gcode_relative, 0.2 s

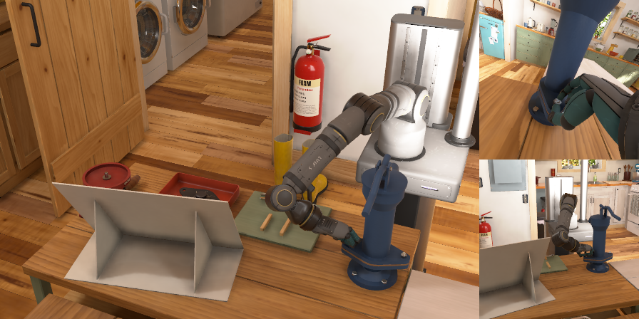R 505 -31 76, -44 31 -84, 29 94 19, 4, tips 15 27 89, 15 50 91, 5 37 59. Base. Camera 1646 207 1035, -77 -36 -53, -41 91 -2

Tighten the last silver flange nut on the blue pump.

G91 G1 X-0.2 Y-1.1 Z-0.5 A-3.7 B-2.4 C-13.9 S0.0
M100 (thumb) -0.5 1.7 -0.7
M100 (index) 0.3 -1.2 -0.9
M100 (middle) 0.0 0.0 -1.2
